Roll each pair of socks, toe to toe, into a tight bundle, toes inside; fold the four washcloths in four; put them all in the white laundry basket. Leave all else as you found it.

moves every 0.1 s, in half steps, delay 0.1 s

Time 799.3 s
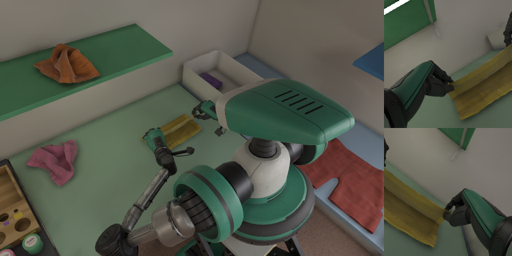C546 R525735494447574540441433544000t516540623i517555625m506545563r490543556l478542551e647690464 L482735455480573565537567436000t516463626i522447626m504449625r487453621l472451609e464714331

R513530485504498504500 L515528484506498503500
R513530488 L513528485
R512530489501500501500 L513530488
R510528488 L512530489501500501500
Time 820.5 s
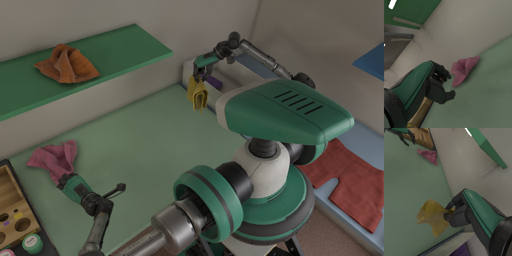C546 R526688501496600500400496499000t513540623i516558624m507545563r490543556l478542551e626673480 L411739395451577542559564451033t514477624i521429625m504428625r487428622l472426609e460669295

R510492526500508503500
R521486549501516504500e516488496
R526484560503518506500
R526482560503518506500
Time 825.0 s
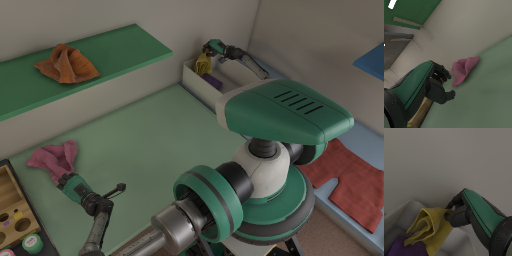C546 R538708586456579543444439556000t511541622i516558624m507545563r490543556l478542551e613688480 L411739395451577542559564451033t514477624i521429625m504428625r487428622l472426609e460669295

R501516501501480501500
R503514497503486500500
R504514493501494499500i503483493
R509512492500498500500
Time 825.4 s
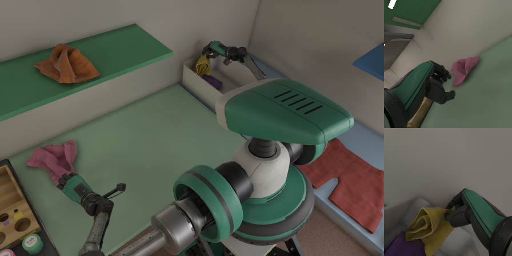C546 R538712586450579537437438547000t511541622i516558624m507545563r490543556l478542551e605688480 L411739395451577542559564451033t514477624i521429625m504428625r487428622l472426609e460669295

R510510490500498500500
R512508486499500499500
R512506483497502497500
R515504484
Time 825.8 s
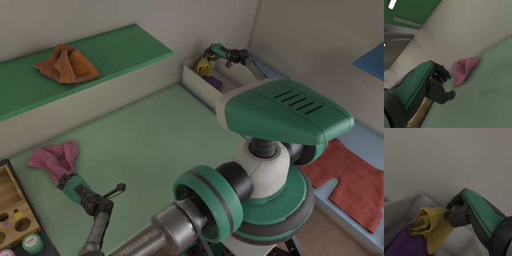C546 R540714584450579536436439546000t511541622i516558624m507545563r490543556l478542551e609691479 L411739395451577542559564451033t514477624i521429625m504428625r487428622l472426609e460669295

R513502482499502499500e543502493
R515502481497504497500
R516504479
R515504481497502497500
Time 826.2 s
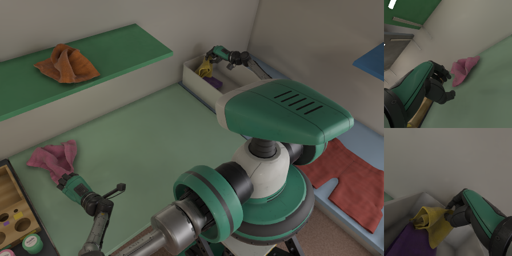C546 R543715580453580536436441549000t511541622i516558624m507545563r490543556l478542551e618691478 L411739395451577542559564451033t514477624i521429625m504428625r487428622l472426609e460669295

R515506481496502496500
R516506479496502496500
R516506479496504496500
R516506479495504494500
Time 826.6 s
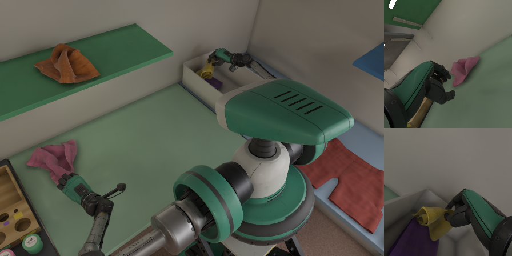C546 R547717576456582535435443551000t511541623i516558624m507545563r490543556l478542551e626691476 L411739395451577542559564451033t514477624i521429625m504428625r487428622l472426609e460669295

R515506481495502494500
R515508481496502496500
R515510481495502494500
R515514481495504494500
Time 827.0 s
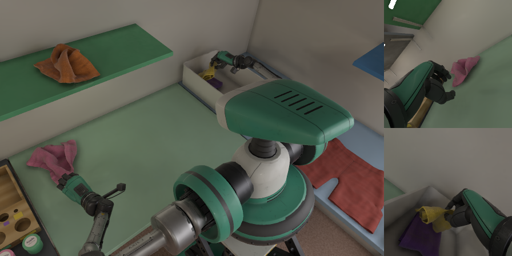C546 R550718572460585534434448554000t511540623i516558624m507545563r490543556l478542551e632688474 L411739395451577542559564451033t514477624i521429625m504428625r487428622l472426609e460669295

R513514482495504494500
R513514482495502494500
R513510485495502494500
R509508489
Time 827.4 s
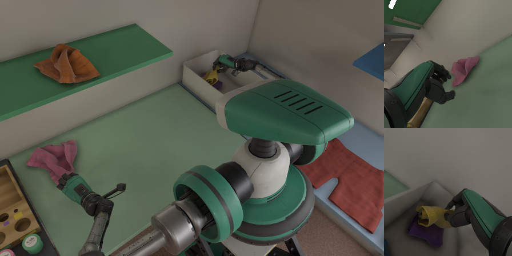C546 R554721568464588531434453558000t511540623i516557624m507545563r490543556l478542551e637686473 L411739395451577542559564451033t514477624i521429625m504428625r487428622l472426609e460669295

hold
hold
hold
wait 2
R506502495497502497500
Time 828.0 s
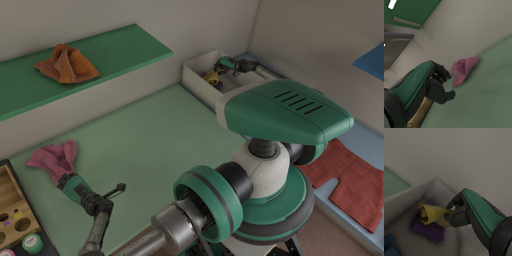C546 R555723567466589530433455559000t511540623i516557624m507545563r490543556l478542551e638685472 L411739395451577542559564451033t514477624i521429625m504428625r487428622l472426609e460669295

R510506488496504496500
R510508485495504494500t506517493
R510510485493504496500
R510508485495504494500
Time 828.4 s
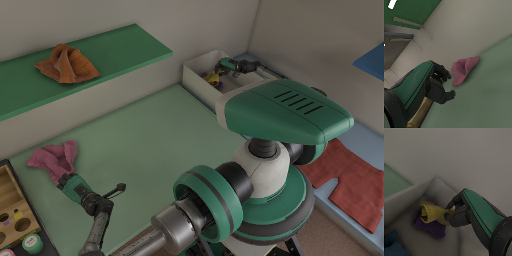C546 R556724565469591529433458562000t511540623i516557624m507545563r490543556l478542551e640683472 L411739395451577542559564451033t514477624i521429625m504428625r487428622l472426609e460669295

R512510483493504493500
R510510485493504493500
R512510486495504494500
R509512486495502494500
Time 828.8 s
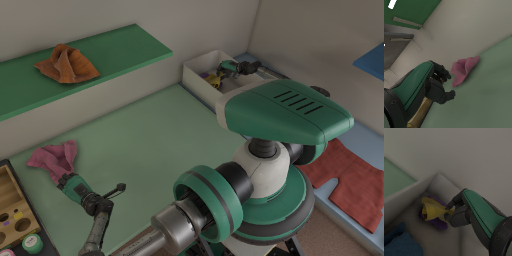C546 R559726561474593525434464565000t511540623i516557624m507544563r490543556l478542551e642681471 L411739395451577542559564451033t514477624i521429625m504428625r487428622l472426609e460669295

R510514488492502494500
R509514489492504494500
R509514489493504493500
R508516488493502493500
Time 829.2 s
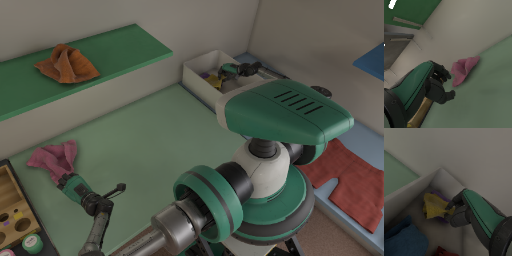C546 R561729559479595521434470569000t511540623i516557624m507544563r490543556l478542551e644681470 L411739395451577542559564451033t514477624i521429625m504428625r487428622l472426609e460669295

R507516490493502493500
R504518493493502493500
R502516496492502494500
R500516497493502496500
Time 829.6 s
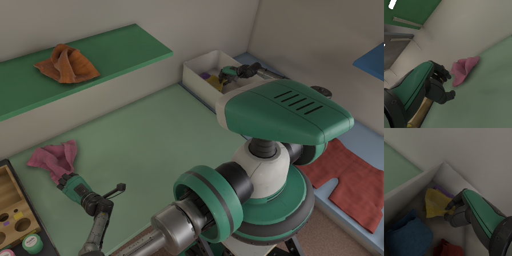C546 R563733557484597517434477571000t511540623i516557624m507544563r490543556l478542551e643681470 L411739395451577542559564451033t514477624i521429625m504428625r487428622l472426609e460669295

R501516499495502494500
R501510499496502496500
hold
hold
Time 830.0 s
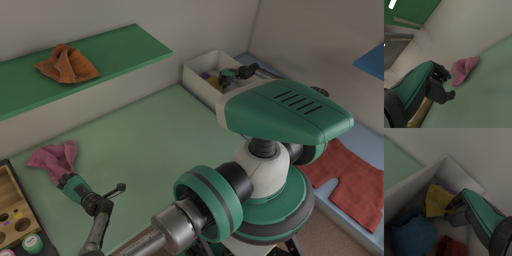C546 R563736556488598513434483573000t511540623i516557624m507544563r490543556l478542551e642682471 L411739395451577542559564451033t514477624i521429625m504428625r487428622l472426609e460669295

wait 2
R499508501501502501500t508526487i505476488
R497518500503504503500t508530485i506473486
R497522500504504502500i506472486
R497520500504504502500
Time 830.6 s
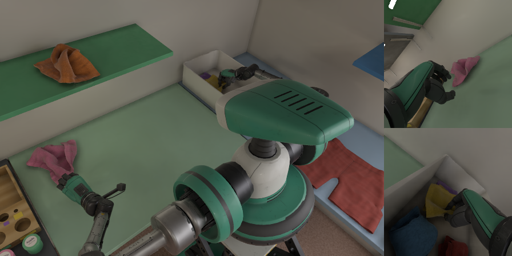C546 R563738556487598514435481574000t511540623i516556624m507544563r490543556l478542551e642683471 L411739395451577542559564451033t514477624i521429625m504428625r487428622l472426609e460669295

R497518500t508531484i506472485
R499516501501502501500t507529487i505474487
R501510501t507523491i504480491
R500506500t506520492i503482492
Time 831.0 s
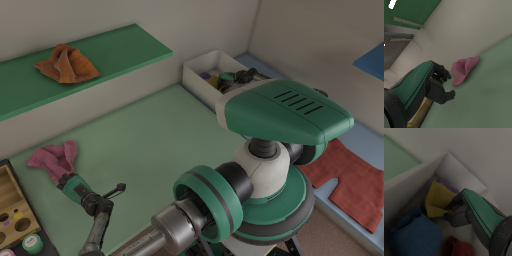C546 R562742557487598516437479575000t511540623i516556624m507544563r490543556l478542551e641684471 L411739395451577542559564451033t514477624i521429625m504428625r487428622l472426609e460669295

Rt505514495i502487495m500500502r500499502l500499501
Rt505503499i501496499m500499504r500499504l501499502
Rt504495501i499503501m499499509r500497507l501498507
Rt504494501i499504501m499499506r500498508l500498505
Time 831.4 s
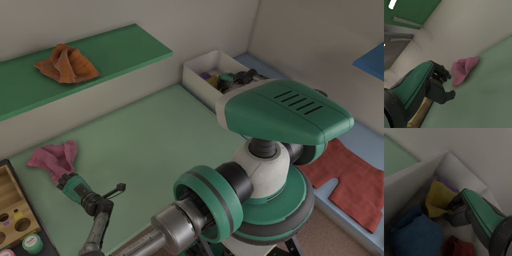C546 R562743557487598516437479575000t511539624i516556624m507544565r490542558l478541552e641684471 L411739395451577542559564451033t514477624i521429625m504428625r487428622l472426609e460669295

Rt504495501i499504501l500499503
Rt503495500i499505501m500500502r500500502l500500502
Rt501497500i499506500m500500502r500500501
R501498499i499506500m500500502
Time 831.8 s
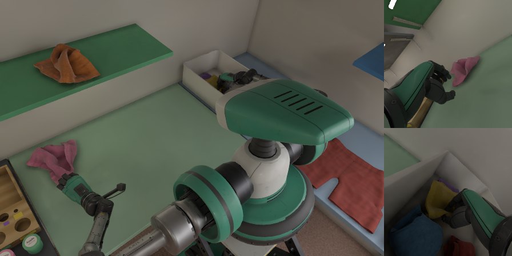C546 R562743557487598516437479575005t516532625i515561626m506543571r490540565l478539557e641684471 L411739395451577542559564451033t514477624i521429625m504428625r487428622l472426609e460669295

Rm500500502l500500501
Rt499498500i500504500
Rt499497500i500502500
Ri500501500l501500501
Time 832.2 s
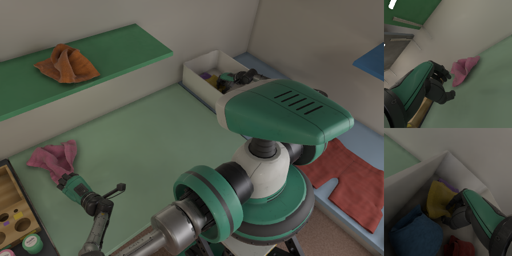C546 R562743556486598516437479575010t515530624i515566625m506543574r490540566l478539559e641684471 L411739395451577542559564451033t514477624i521429625m504428625r487428622l472426609e460669295

hold
R500498500t500497500i500502500
Rt500497500i500504500
R500496500
R500496500t500495500i499507500
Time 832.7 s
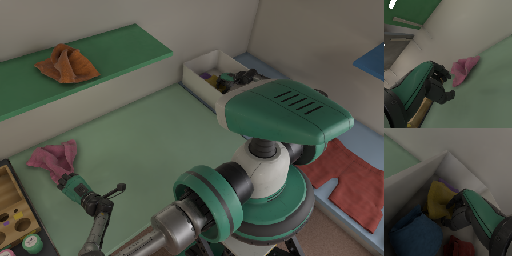C546 R563742556487598516437479575015t515525625i515568625m506543574r490540566l479539560e641684470 L411739395451577542559564451033t514477624i521429625m504428625r487428622l472426609e460669295

R500494500t500497500i499505500
R500488500t500494500i499508500
R501482499t500497500i500502500
R501474499t500496500i500502500
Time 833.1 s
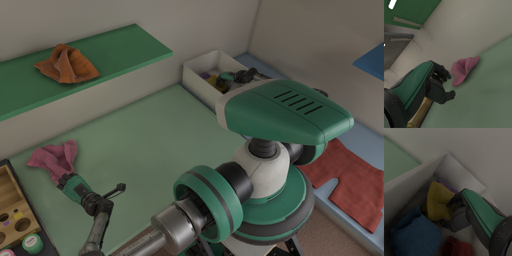C546 R562740556487598516437479575024t515521625i515576625m506543574r490540566l479539560e642684470 L411739395451577542559564451033t514477624i521429625m504428625r487428622l472426609e460669295

R501466499
R502460496
R502456496
R502452496
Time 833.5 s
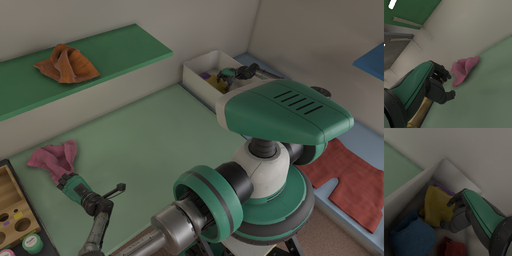C546 R563733556486598516437479575027t515518624i515576625m506543574r490540566l479539560e643681470 L411739395451577542559564451033t514477624i521429625m504428625r487428622l472426609e460669295

R503452497499500499500
R503452497497498497500e503482500
R503450497e503482500
R504450496497500500500e504486499
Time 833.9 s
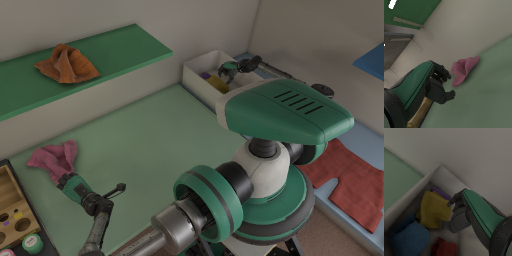C546 R563723555488598515437480575027t515518624i515576625m506543574r490540566l479539560e644678470 L411738395451577542559564451033t514477624i521429625m504428625r487428622l472426609e460669295

R503454494496500498500e501490501
R502452496
R500456497499500499500
R501470499
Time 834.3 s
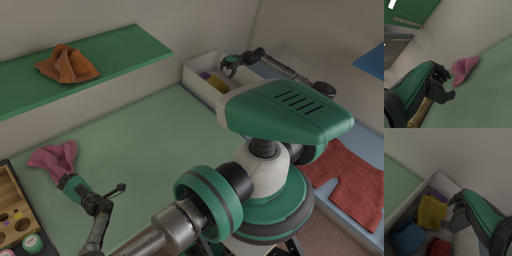C546 R564713554488598514437482575027t515518624i515576625m506543574r490540566l479539560e645675470 L411739395451577542559564451033t514477624i521429625m504428625r487428622l472426609e460669295

hold
hold
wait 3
Lt500504501i499495501m500504498r501501500
Lt501514502i498483502m501517487r501511495l501506499
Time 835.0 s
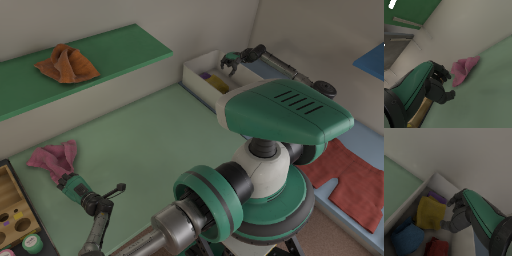C546 R564710554489598513437482575027t515518624i515576625m506543574r490540566l479539560e645675470 L411739395451577542559564451034t514477624i521429625m504429625r487428622l472426609e460669295

Lt501526501i496474501m502526469r502529475l504522490
Lt501529498i495475498m502523460r502531455l507535469
Lt500521497i496482496m501510468r502517457l505527459
Lt500511497m501502480r501504474l502512465
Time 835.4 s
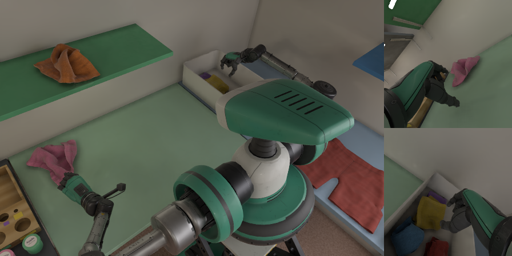C546 R564710554489598513437482575027t515518624i515576625m506543574r490540566l479539560e645675470 L411739395451577542559564451062t515505625i517401626m506456589r490460586l478457589e460669295

Ll500501480
Lm500500495l500499492
R499498499i500499500 Lt500498501i500502501m500500498r500500498
R492492488497496503500 L493498504496506498500r500500498l500499499
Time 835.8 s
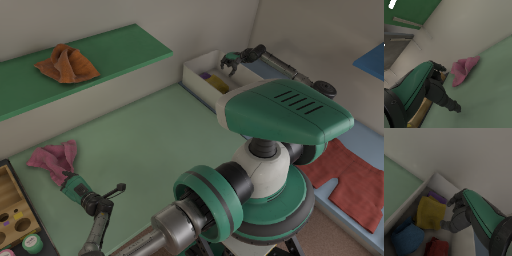C546 R564710554489598513437482575027t515518624i515576625m506543574r490540566l479539560e645675470 L411739395451577542559564451072t515512623i515394624m506456575r490461570l479461561e460669295

R482486478493494504500t500501500 L487496507492510494500t500495502r500499496l500500499
R478482474491492505500 L484494507492512491500t500498501i500503501
R477482472491492508500 L483492505492512491500t500494502i500510503m500500499l501500499
R477484472491492508500t501505499i501495499m500500499l500500499 L483492505490512493500t500498500i500504501m499500500
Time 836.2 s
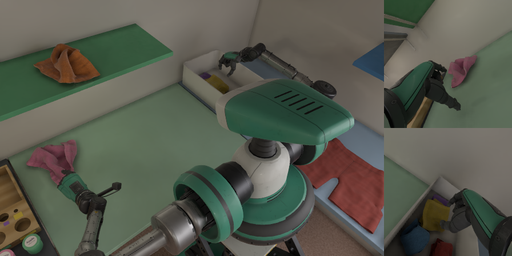C546 R560708550485599508434484573026t515518624i515576625m506543574r490540566l479539560e645675470 L408738396457581541558559444066t515508624i515398625m506456574r490460566l478461560e461667295

R478484474490492507500t500501500i500498500m500501500l500499500 L486494505490512493500t500497501i500503501m500501500
R478484474491492505500t500504500i500496500 L486496505490514493500t500486503i500511502m500500498r500500498l500500498
R478484474493492507500t500499500i500500501m500500501 L484494507490514493500t500498500i500502499m501500500r499500500l500500501
R477484472491492508500t500504500i500496500m500499500 L484494507489512491500t500496499i500499499r500500501l500500501
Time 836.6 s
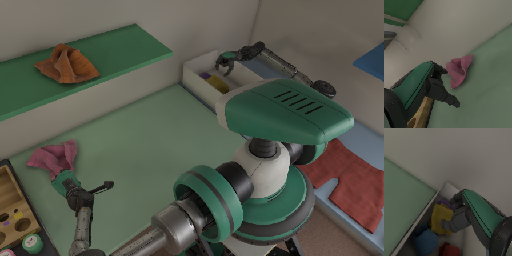C546 R556704543480598501430485570021t515522624i515572625m506544574r490540566l479539560e644675471 L405737397466586538555551434052t516499626i515408628m506457573r490460565l479461558e461666295

R477484472490490507500t500501500i500499500m500500501 L484494507490512490500t500499498i500499498r500500501
R477486469491490505500t500499500i499500500 L486498505489512491500t500496498i500501499m500500501
R477488469491492505500t500499500i500501500 L487498507490512493500t499499499i499505499
R480492472490494507500t500499500 L487500507492510494500t499497500
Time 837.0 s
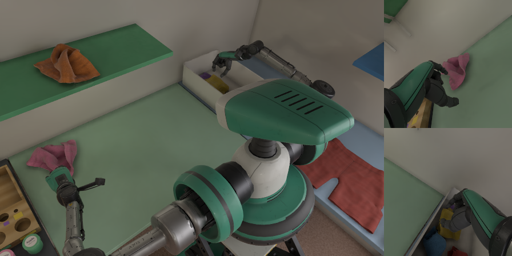C546 R550701537475597493426486566020t515522624i515572625m506543575r490540566l479539560e643675471 L402737399475591534552542426049t516496624i515408626m507457574r490460566l479461560e460667296

R481496477488494508500 L488500505493508496500t500497500i500504500
R482500478487494507500 L491502503493508496500t501490500i501508501m500500499r500500499l500500499
R480500472486492508500i500499500 L490504504492510497500t500499500i500503500m499500500r500500499l501500500e498536507
R472500464481490509500 L488508508487514495500t500498500i500503500l501500500
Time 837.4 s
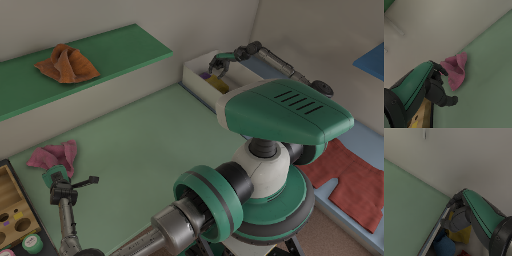C546 R546701531471594483424488564021t515522624i515572625m506544575r490540566l479539560e642676472 L400737400480593531549537421039t516491624i515415626m507457574r490460566l479461559e459670297

R466502458480488511500t500502500i500497500m500500499 L488510508486516494500t500489499i501512499m500500498r500500498l500500499
R465502456480488511500t500507499i500493499m500500498r500501498l500501498 L487506512489518494500t500499500i500502500m501500500r500500501l499500500
R466502455480488511500t500502500i500498500m500500499r500501500l500501500 L487510509486518494500t500497500i500503500r500500501
R468502456478490512500t500499500i500501500m500500501r500500501 L487508509486516494500t499500500m500500501l500500501
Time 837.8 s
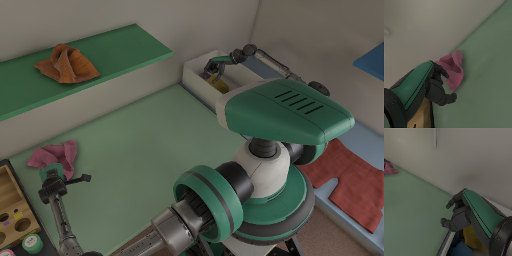C546 R539701521467588467420492559015t515525624i515568625m506544573r490540565l479539559e640678473 L397739401488596524541527413032t515486624i515421625m507457573r490460565l478461559e459682300

R466504455478490512500t500498500m500500501l500500501e487510507 L487508509487516495500t500496500i500504500
R465504456477488511500t500499500e486510505 L487508509487516495500t500496500
R465504456478488512500i499500500 L487508509486514494500t501492499i501509499m500500499r500500499l501500499
R466504458480488511500 L487508509486514494500t500499500i500502500m500500501r500500499l501500500
